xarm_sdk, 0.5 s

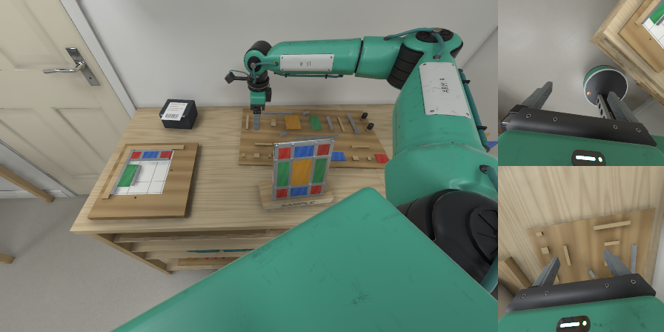R 613 -329 104, 0 0 -100, 88 -48 0, 87. L 384 401 274, 0 0 -100, 0 -100 0, 110. Base. Head -28 52. Camera 121 -35 548, 54 -29 -79, -47 -88 0
right.set_servo_cartesian([613.1, -329.3, 104.2, 179.9, -0.2, 61.4])
right.set_gripper_position(670)
left.set_servo_cartesian([383.5, 401.4, 274.0, 179.9, 0.1, 0.0])
left.set_gripper_position(850)
base.move(0.0, 0.0, 0.0)
head.move(-28.0, 51.8)

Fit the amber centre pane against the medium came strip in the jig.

right.set_servo_cartesian([609.4, -457.2, 94.2, 179.9, -0.1, 60.9])
left.set_servo_cartesian([383.6, 401.1, 274.1, 179.9, 0.1, 0.0])
